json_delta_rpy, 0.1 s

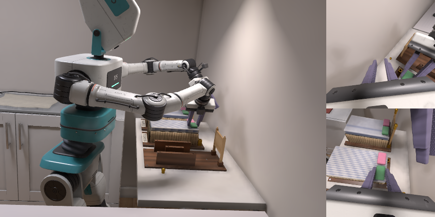R 501 181 1025, -14 54 -83, 97 25 0, 35. L 594 252 1104, 61 -35 -71, -50 -87 0, 28. Base. Camera 518 -1215 1473, -12 96 -27, 98 15 10

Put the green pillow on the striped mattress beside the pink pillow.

{"right": {"grip": 0.38}}
